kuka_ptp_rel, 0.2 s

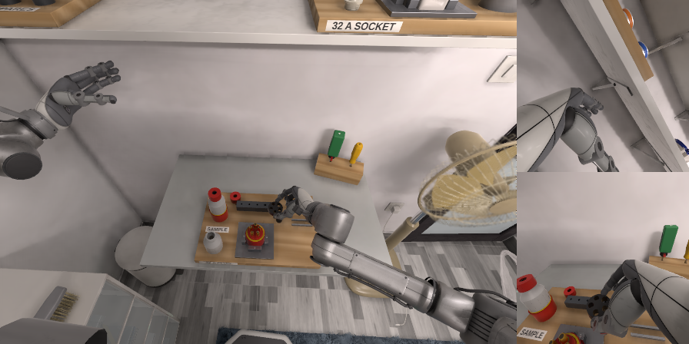R joints 21 34 -62 108 -2 -43 101, 542 -9 151, 5 64 -76, 100 -7 0, 28, tips 13 19 134, 16 78 135, 7 48 67, -11 46 60. L joints -58 128 16 121 104 61 86, 584 396 541, 43 -90 10, -90 -43 -3, 104, tips 9 10 133, 25 -112 135, 7 -113 135, -11 -113 131. Torso joints 918. Camera 131 10 817, 64 7 -77, 11 -99 0

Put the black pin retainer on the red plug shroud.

R: PTP_REL {A1 7.45, A2 3.79, A3 -7.76, A4 -0.03, A5 9.92, A6 9.01, A7 -7.03}
R: GRIP(12.6)
